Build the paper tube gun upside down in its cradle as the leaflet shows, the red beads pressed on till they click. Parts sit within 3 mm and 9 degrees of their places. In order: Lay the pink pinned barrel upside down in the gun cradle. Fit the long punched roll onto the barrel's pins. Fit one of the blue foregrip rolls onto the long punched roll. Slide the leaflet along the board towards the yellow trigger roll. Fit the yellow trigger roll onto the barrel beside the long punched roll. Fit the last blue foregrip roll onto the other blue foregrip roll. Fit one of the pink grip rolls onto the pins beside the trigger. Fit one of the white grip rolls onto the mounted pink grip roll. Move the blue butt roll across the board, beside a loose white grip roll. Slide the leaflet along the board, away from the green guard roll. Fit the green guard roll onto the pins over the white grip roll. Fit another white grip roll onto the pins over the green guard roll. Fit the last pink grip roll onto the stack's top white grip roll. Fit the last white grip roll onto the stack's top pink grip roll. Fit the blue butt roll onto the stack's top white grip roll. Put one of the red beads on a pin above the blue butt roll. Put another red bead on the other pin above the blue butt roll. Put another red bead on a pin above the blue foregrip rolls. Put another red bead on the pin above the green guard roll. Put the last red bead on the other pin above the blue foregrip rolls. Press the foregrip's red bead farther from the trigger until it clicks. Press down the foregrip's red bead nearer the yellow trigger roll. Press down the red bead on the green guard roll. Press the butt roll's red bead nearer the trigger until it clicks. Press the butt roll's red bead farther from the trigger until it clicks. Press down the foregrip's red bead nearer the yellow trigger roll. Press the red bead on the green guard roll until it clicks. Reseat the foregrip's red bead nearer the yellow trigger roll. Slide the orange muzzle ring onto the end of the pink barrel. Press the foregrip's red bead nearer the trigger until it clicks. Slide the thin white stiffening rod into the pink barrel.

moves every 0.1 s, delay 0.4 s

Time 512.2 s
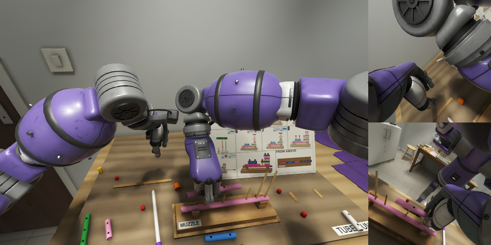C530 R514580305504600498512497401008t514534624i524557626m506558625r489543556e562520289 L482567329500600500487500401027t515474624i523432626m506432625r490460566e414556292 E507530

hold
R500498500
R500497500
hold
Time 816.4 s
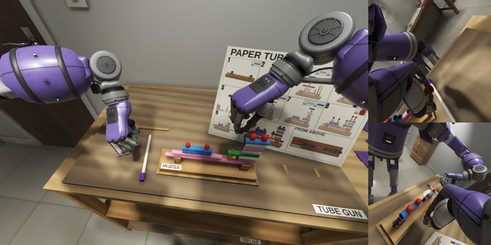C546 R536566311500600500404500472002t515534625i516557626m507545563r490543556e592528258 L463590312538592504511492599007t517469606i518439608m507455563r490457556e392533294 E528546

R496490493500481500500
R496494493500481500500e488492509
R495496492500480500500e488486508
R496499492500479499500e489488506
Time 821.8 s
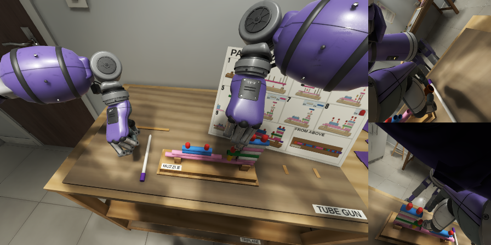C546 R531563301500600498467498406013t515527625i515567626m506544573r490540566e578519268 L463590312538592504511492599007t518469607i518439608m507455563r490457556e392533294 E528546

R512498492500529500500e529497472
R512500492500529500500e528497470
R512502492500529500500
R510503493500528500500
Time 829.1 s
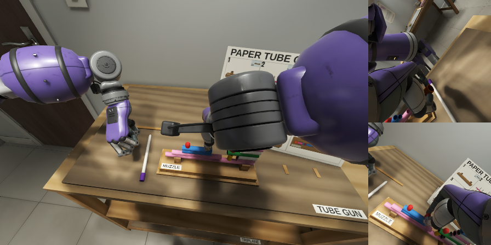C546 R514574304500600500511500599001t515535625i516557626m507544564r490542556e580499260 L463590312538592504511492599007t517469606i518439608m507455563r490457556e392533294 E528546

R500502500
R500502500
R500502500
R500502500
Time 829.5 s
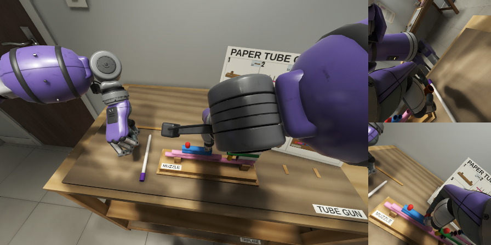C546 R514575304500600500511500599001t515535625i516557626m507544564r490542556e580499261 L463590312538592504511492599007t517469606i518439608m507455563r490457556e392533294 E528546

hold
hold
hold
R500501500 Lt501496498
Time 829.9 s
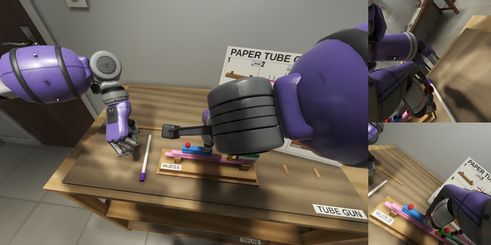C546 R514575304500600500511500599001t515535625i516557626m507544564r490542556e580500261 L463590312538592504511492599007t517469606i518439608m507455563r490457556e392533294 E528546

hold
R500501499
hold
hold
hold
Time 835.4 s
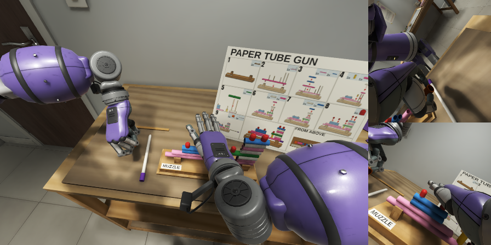C546 R512591309489588546499453588029t556604574i527643597m505653602r482645598e586528264 L463590312538592504511492599007t518469607i518439608m507455563r490457556e392533294 E528546

hold
R500500501501501500500
R500501501
R500502500
R500502500
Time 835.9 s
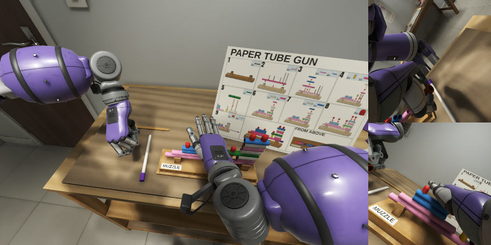C546 R512593309489588546499453588029t555604574i527643597m505653602r482645598e585529264 L463590312538592504511492599007t518469607i518439608m507455563r490457556e392533294 E528546

R500503500
R500504500
R500506500
R500507500
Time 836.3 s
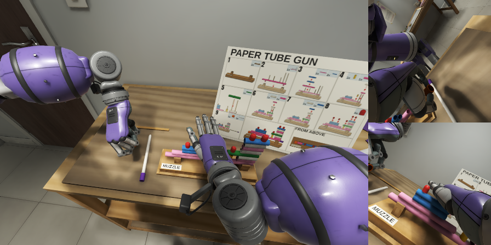C546 R512593310489588547500453588029t555604574i527643597m505653602r482645598e585530264 L463590312538592504511492599007t518469607i518439608m507455563r490457556e392533294 E528546

R500508499
R500510499
R500511500
hold
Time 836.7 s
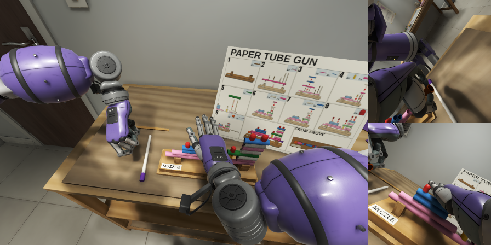C546 R512594310489587547500452588029t555604574i527643597m505653602r482645598e585531264 L463590312538592504511492599007t518469607i518439608m507455563r490457556e392533294 E528546

hold
R501512499
R500514499500500501500e502515498
R500515499e502519497
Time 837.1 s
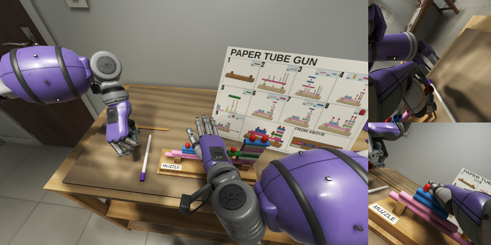C546 R512594310489588547500453588029t555604574i527643597m505653602r482645598e585531264 L463590312538592504511492599007t518469607i518439608m507455563r490457556e392533294 E528546

R501516499e503521496
R501517500500500500500e502519497
hold
hold
hold
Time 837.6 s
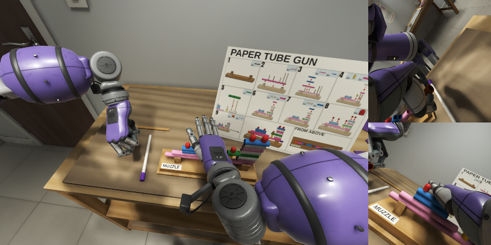C546 R512594310489588547500453588029t555604574i527643597m505653602r482645598e586533264 L463590312538592504511491599007t518469607i518439608m507455563r490457556e392533295 E528546

R501517498
hold
R500517498
hold
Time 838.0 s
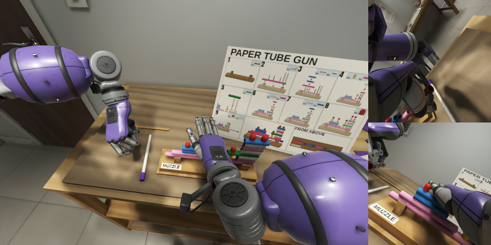C546 R512594310489588546500453588029t555604574i527643597m505653602r482645598e587534263 L463589312538592504511491599007t518469607i518439608m507455563r490457556e392533295 E528546

hold
R501512498
R501508498
R500503499
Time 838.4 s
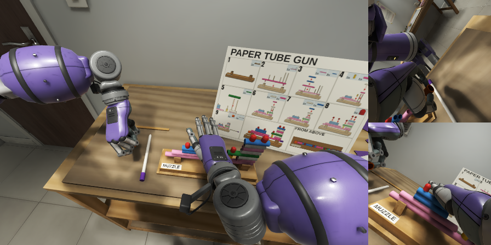C546 R512594310489588546500453588029t555604574i527643597m505653602r482645598e587534263 L463589312538592504511491599007t518469607i518439608m507455563r490457556e392533294 E528546

R501498499
R504492500502501500500e500495499
R507486500503503499500e502490499
R513480500503505498500e506487496
R519480500502507498500e507486494
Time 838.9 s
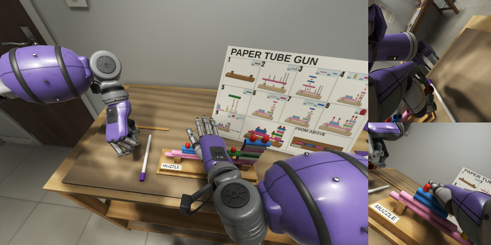C546 R512593309489589545499454589029t555604574i527643597m505653602r482645598e587534262 L463589312538592504511492599007t518469607i518439608m507455563r490457556e392533294 E528546

R522490500502507498500
R520504499502506498500 Lt499496497
R514513499501504498500
R508514499
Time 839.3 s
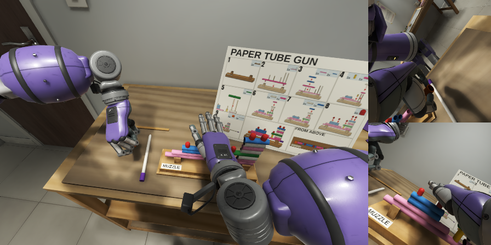C546 R515589309492587548502452588029t555604574i527643597m505653602r482645598e589531262 L463589312538592504511492599007t518469607i518439608m507455563r490457556e392533294 E528546

R504513499
R502509500
R501505500 L500500500
R501503500
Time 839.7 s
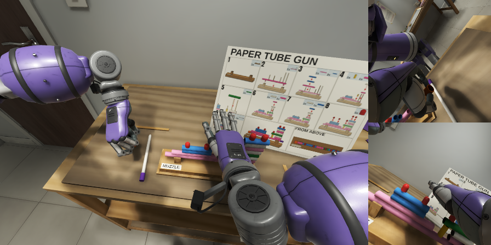C546 R523588309498586550508450586029t555604574i527643597m505653602r482645598e591530259 L463589312538592504511492599007t517469606i518439608m507455563r490457556e392533294 E528546

hold
hold
hold
R501501500500500498500e497496503
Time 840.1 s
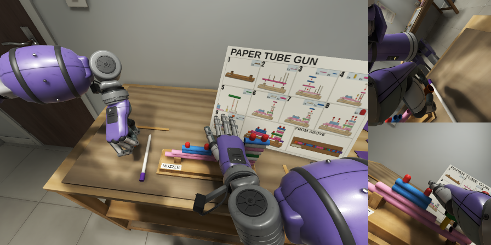C546 R524592309499586550508450586029t555604574i527643597m505653602r482645598e592533258 L463589312538592504511492599007t517469606i518439608m507455563r490457556e392533294 E528546

R502502500500500496500
R502502500499500496500
hold
R500501500
R500502500
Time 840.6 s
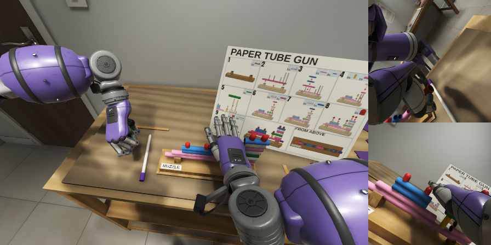C546 R524592309500586550508450586029t555604574i527643597m505653602r482645598e592533259 L463589312538592504511492599007t517469606i518439608m507455563r490457556e392533294 E528546

R500502500
R500503500
R500503500
R500504500
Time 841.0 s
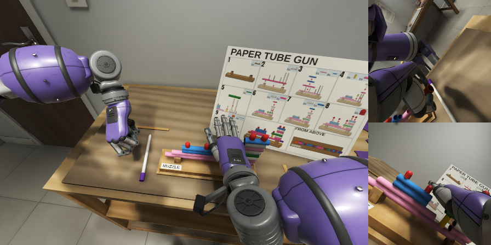C546 R525593309503587550506450587029t555604574i527643597m505653602r482645598e591532259 L463589312538592504511492599007t517469606i518439608m507455563r490457556e392533294 E528546

hold
hold
hold
R500505500
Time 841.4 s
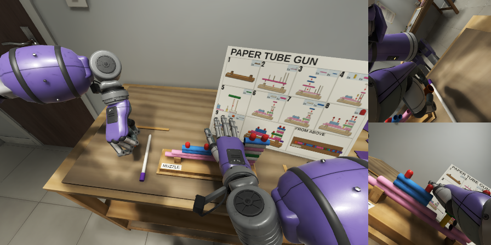C546 R525593309503587550506450587029t555604574i527643597m505653602r482645598e591532259 L463589312538592504511492599007t517469606i518439608m507455563r490457556e392533294 E528546

R500507500
R499509500
R500510500
R500509500
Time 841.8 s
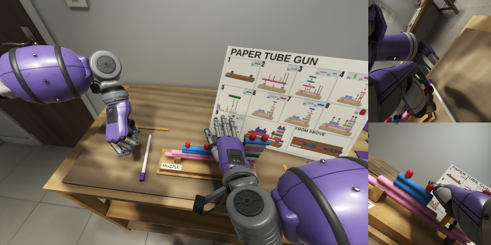C546 R525593309503587549506451587029t555604574i527643597m505653602r482645598e591533259 L463589312538592504511492599007t517469606i518439608m507455563r490457556e392533294 E528546

Rt501500500
hold
hold
R498496495499500501500e500497500
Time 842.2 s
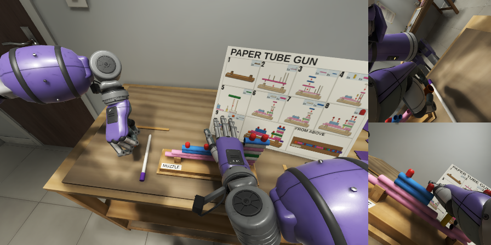C546 R525594309503587549506450587029t555604574i527643597m505653602r482645598e591533260 L463589312538592504511491599007t517469606i518439608m507455563r490457556e392533294 E528546

R496482490497501501500e500485501
R492464492491502502500e498468501
R487452496484502502500e496456500
R483446499479502502500e493449499 Le500500500
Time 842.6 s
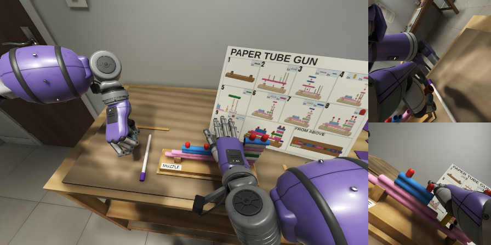C546 R525594309504587549506451587030t556604574i527643597m505653602r482645598e591533260 L463589312538592504511492599007t517469606i518439608m507455563r490457556e392533294 E528546

R482448500477502502500e490452498
R484459500478502502500e488462499
R487473500481501502500
R491492500486501502500
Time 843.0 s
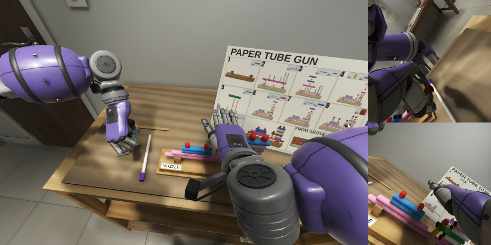C546 R521579305503594533509466594030t556604574i527643597m505653602r482645598e590521260 L463589312538592504511492599007t517469606i518439608m507455563r490457556e392533294 E528546

R496508500492501501500
R499511500
R500505500499500500500
hold
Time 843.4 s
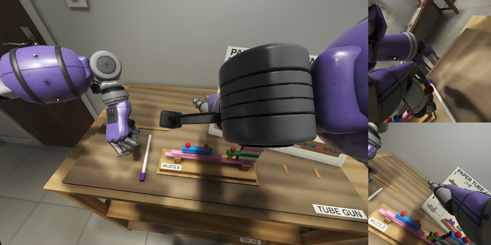C546 R515564304500600505511495599030t556604574i527643597m505653602r482645598e586506260 L463589312538592504511492599007t517469606i518439608m507455563r490457556e392534294 E528546

hold
hold
Rt510492504i498496505m499493507r500499501
Rt522467520i494484515m499454524r501475518
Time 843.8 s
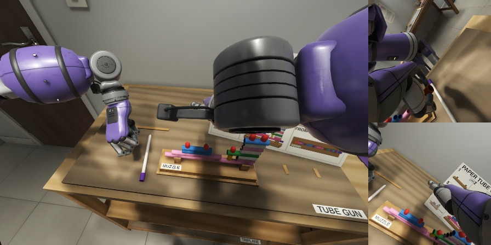C546 R514567304500600500512500599030t556604574i527643597m505653602r482645598e584507261 L463589312538592504511492599007t517469606i518439608m507455563r490457556e392534294 E528546

Rt513438538i491471522m500409508r504430520
Rt479417543i492469519m502407467r507405485
Rt441416529i495479511m502445450r506428451
Rt447449511m502484466r504470453
Rt469473498
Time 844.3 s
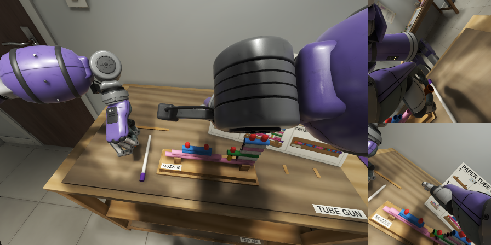C546 R514567304500600500512500599028t573584587i522633608m504621622r483627611e584507261 L463589312538592504511492599007t517469606i518439608m507455563r490457556e392533294 E528546

Rt489490497m500499497r500500493
Rt496501500i500497501 Lt501496498i501508496
R500502500t498510501i500492502
R500505500t499515501i499489502
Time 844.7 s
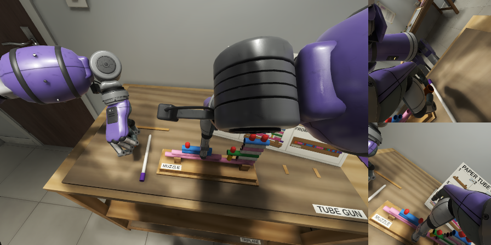C546 R514567304500600500512500599066t522495625i515607623m506544576r490540570e584507261 L463589312538592504511492599007t517469606i518439608m507455563r490457556e392533294 E528546

R500506499t500512500i500487501
R500506499t500509500i500489500
R500506500t500511500i500491500
R500506500t500513500i500490500
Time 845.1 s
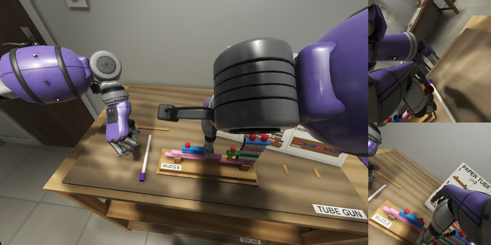C546 R514568304500600500512500599060t515497625i515600625m506543575r490540566e584507261 L463589312538592504511492599007t518469606i518439608m507455563r490457556e392533294 E528546

R500506500t500511500i500490500
R500506500t500509500i500490500
R500506500t500509500i500488500
R500506500t500499499i500497499
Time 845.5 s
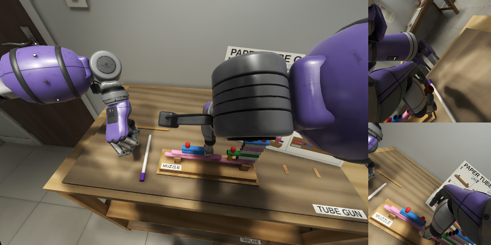C546 R514570304500600500512500599038t515512625i515585626m506543575r490540566e584509262 L463589312538592504511492599007t518469607i518439608m507455563r490457556e392533294 E528546

R500505500t500505498i500492498m500500498r500500498
R500505500t500504500i500495500m500501500r501500500
R500505500t500503500i500497500m500500499
R500506500t500505499i500494499m500500498r500501498
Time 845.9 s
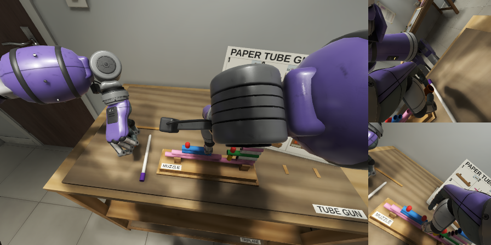C546 R514572304500600500512500599019t515524625i515572626m506543575r490540566e584511262 L463589312538592504511492599007t518469607i518439608m507455563r490457556e392533294 E528546

R500506500t500499500i499500500m500500501r499500500
R500505500t500502500i500497500m500500501
R500503500t500499501i500501501m500500502
Rt500502500i500498500
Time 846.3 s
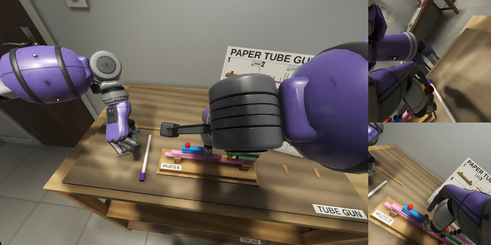C546 R514575304500600500512500599014t515527624i515567625m506543573r491540566e584512263 L463589312538592504511492599007t518469607i518439608m507455563r490457556e392533294 E528546

Rt500499500i500501500
hold
Rt500502500i500498500
Rt500504500i500496500
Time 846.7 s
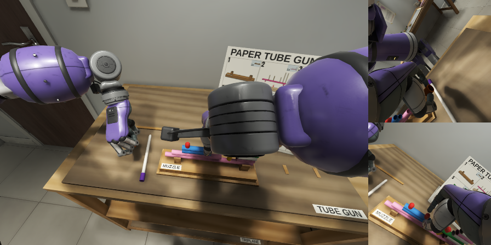C546 R514576304500600500512500599011t515528624i515565625m506543574r490540566e584513263 L463589312538592504511492599007t518469607i518439608m507455563r490457556e392533294 E528546

Ri500496500
Rt499503500i500495500
Rt499503500i500495500
Rt500503500i501495500
Rt500503500i500495500
Rt500502500i500497499
